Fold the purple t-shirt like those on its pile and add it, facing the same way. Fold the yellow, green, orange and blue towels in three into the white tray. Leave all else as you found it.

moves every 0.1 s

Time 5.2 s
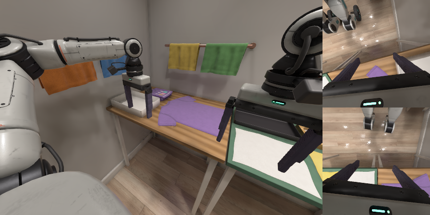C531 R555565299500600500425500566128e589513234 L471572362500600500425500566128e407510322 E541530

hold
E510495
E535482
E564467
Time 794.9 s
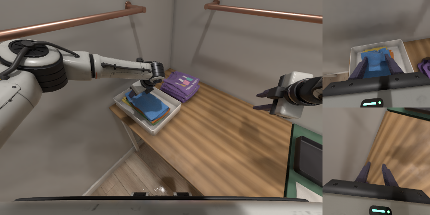C551 R602588330524579556470561427044e634534234 L459609369451576542567502574065e432531304 E500550

L506485495
L507483494
L509483492
L509484491499499499505
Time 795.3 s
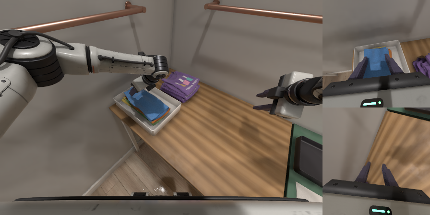C551 R602588330524579556470561427044e634534234 L463601365452577542567501574065e432527303 E500550

L510484491
L511483489499500499508e503486498
L512484488498500499500
L512484487498499499504
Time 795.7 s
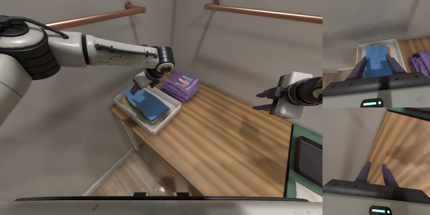C551 R602588330524579556470561427044e634534234 L468594360453578540567502575077e433523303 E500550

L514485486498499498500
L514484486499499498503
L514485485499499498500
L513485485498500498504
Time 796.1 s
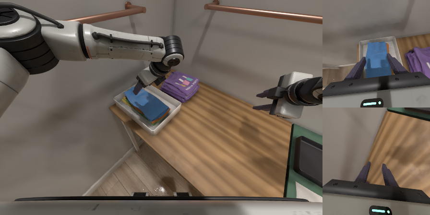C551 R602588330524579556470561427044e634534234 L474587354455581538566501575084e435519302 E500550

L513485485498501497500
L513486485499501497504
L512487485499500497500
L512486484499501497503
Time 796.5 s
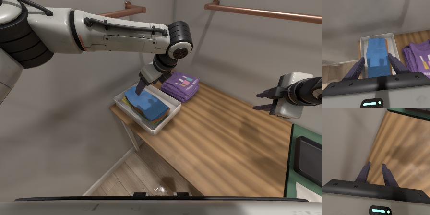C551 R602588330524579556470561427044e634534234 L480581347459583538567499574091e435515301 E500550

L512487484499501496500
L511488484499501496503e500490497
L510489484499501497500e501485495
L510489485499501497503e502483494
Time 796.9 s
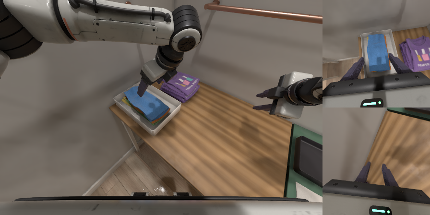C551 R602588330524579556470561427044e634534234 L485575340465586538568496573097e435510300 E500550

L509490485499501497500e502486495
L508491486499500497500
L508492486499500497500
L507493488499500498500
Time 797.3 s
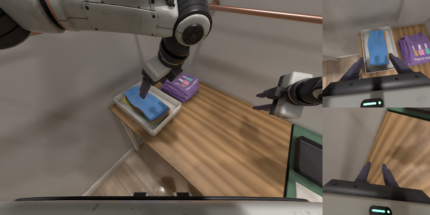C551 R602588330524579556470561427044e634534234 L488571333469588537568494573097e435506298 E500550

L504495493499501499500
L502499498499501500503
L500501500
hold
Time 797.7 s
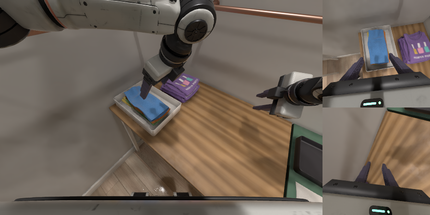C551 R602588330524579556470561427044e634534234 L489571332469588536569494572097e435506298 E500550

hold
hold
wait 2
L497501505500499500496
L493503510500499501491
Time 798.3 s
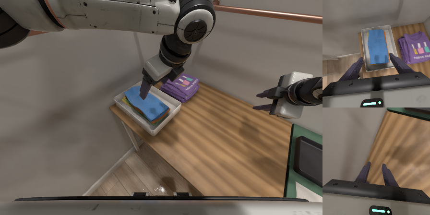C551 R602588330524579556470561427044e633534234 L488571333469588536569494573100e435506298 E500550

L491505512
L491505513501500501487
L491505513
L491506513501500502482
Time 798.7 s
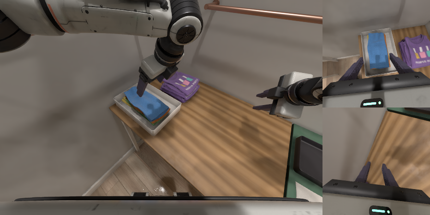C551 R602588330524579556470561427044e634534234 L485573339468587537568495573092e433508299 E500550

L490506514
L490507514500499501494
L489508514500499501500
L489508514501500502495
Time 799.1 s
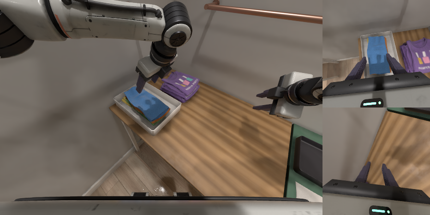C551 R602588330524579556470561427044e634534234 L480576345465586536568497573076e432510299 E500550

L489508514501500502500
L489509514501499502494
L489510515e499503501
L489510515501500501494
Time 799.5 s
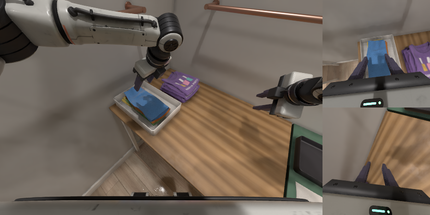C551 R602588330524579556470561427044e634534234 L475581351462585537567498574065e431512300 E500550

L488509514501500502500
L489510514500500502496
L488512514500499502500
L488512515501500502495
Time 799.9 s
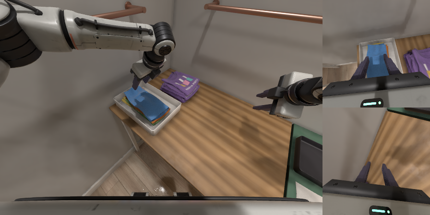C551 R602588330524579556470561427044e634534234 L470585358460584537567500574055e430515301 E500550

L488512515502500501500
L487512514501500501496
L488512514501500501500
L489513513501500501496
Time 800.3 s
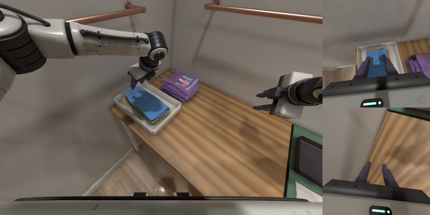C551 R602588330524579556470561427044e634534234 L464591364458582538567500574046e429519302 E500550

L490514512501500502500
L492514510501500501497
L494514507501500501500
L494515505
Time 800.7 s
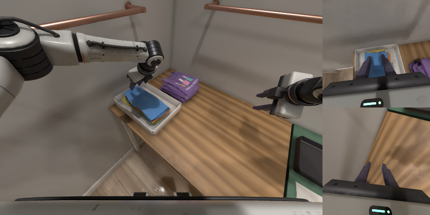C551 R602588330524579556470561427044e634534234 L460597369456581539567500575039e429523303 E500550

L495516504
L496516504e501506501
L498516502
L499516500
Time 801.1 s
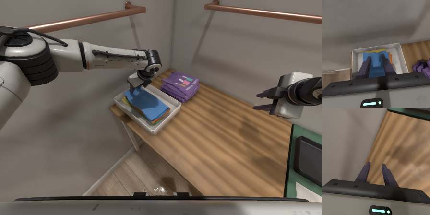C551 R602588330524579556470561427044e634534234 L459604370456581539567500575039e430527303 E500550

L500515500
L500513501
L500508500
hold
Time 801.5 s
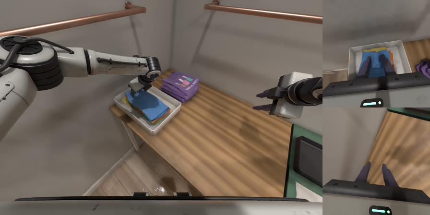C551 R602588330524579556470561427044e634534234 L459610371456581539567500575039e430530304 E500550

hold
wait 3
L500502500
L500504500
L500505500
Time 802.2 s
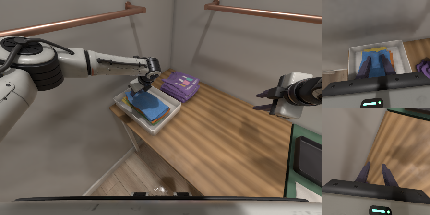C551 R602588330524579556470561427044e634534234 L459610370456581539567500575039e430530304 E500550

L500505500
hold
L500502500500500500506
hold
hold
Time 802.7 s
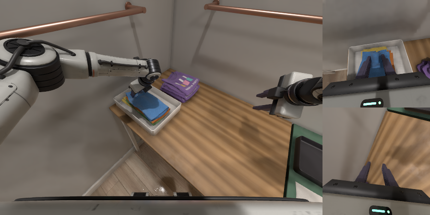C551 R602588330524579556470561427044e634534234 L458611371456581539567500575039e430531304 E500550

hold
hold
hold
L500501500500500500506
